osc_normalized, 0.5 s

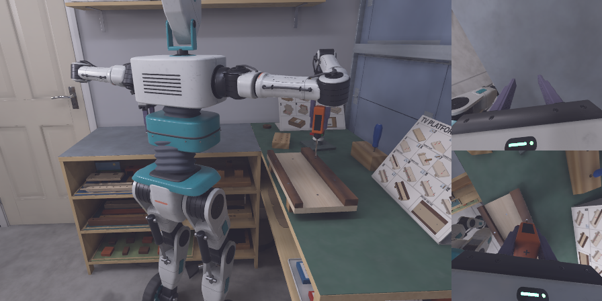R 301 -475 220, -2 0 -100, -1 -100 0, 42. L 295 419 102, 0 0 -100, 96 29 0, 60. Base. Camera -836 -658 542, 82 44 -36, 47 -88 -2

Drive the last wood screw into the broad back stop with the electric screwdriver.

[-0.001, 0.004, -0.005, 0.000, 0.000, 0.000, 0.50, 0.000, 0.000, 0.000, 0.000, 0.000, 0.000, 0.06, 0.000, 0.000, 0.000]
